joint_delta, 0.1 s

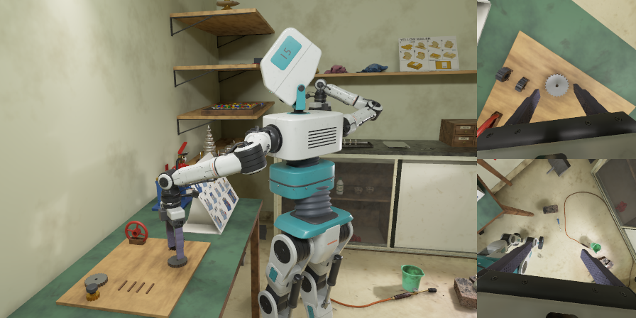R joints 168 82 -134 117 -65 115 -143, 300 -400 339, 0 0 -100, 0 -100 0, 128. L joints 86 141 -105 110 -93 73 -127, 58 612 66, -1 -1 -100, -99 12 0, 87. Torso joints 383. Base. Camera -958 1050 659, 79 -56 -24, -58 -81 -2

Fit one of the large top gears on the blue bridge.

L500497498500498498503500 B500500500
